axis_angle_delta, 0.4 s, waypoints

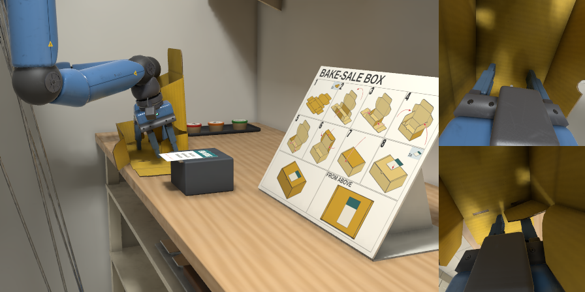R 400 -42 896, 30 4 -95, 94 -17 29, 37. L 417 123 877, -4 -20 -98, -98 18 0, 69. Base. Camera -78 -1403 1196, 41 89 -20, 91 -42 -1

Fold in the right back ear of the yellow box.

right position: 2.7 4.8 -1.3; rotation: 0.85 -0.43 0.30 10.3; gripper: 3.4
left position: 0.0 0.1 -1.6; rotation: -0.75 0.66 -0.03 0.5; gripper: 7.0
base: 0.0 0.0 0.0
